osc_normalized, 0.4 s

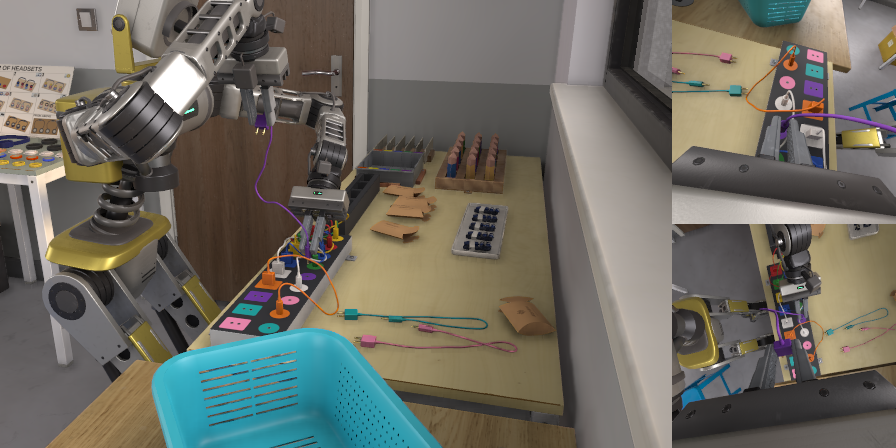R 309 -108 1106, 1 34 -94, 100 -3 0, 22. L 371 -40 844, -3 -74 -68, -100 3 0, 11. Base. Camera 699 -1176 1320, -22 91 -34, 97 23 0

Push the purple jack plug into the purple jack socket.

[0.000, 0.000, 0.000, 0.000, 0.000, 0.000, 1.00, 0.006, -0.022, -0.077, 0.000, 0.000, 0.000, 1.00, 0.000, 0.000, 0.000]
